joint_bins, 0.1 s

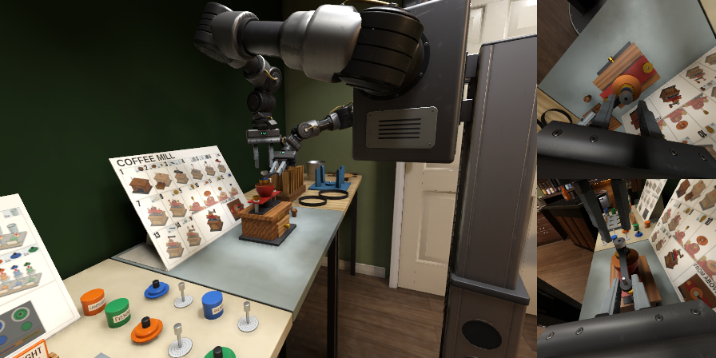R joints 78 41 -96 96 -29 33 -126, 507 -76 1064, -16 87 -46, 98 19 0, 19. L joints 109 2 -107 97 -71 17 141, 488 19 1111, 0 0 -100, 70 72 0, 38. Torso joints 853. Base. Camera -33 698 1227, 58 -79 -19, -81 -59 -4

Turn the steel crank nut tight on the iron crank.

128 128 128 128 128 128 128 33 128 128 128 128 128 128 128 88 128 128 128 128
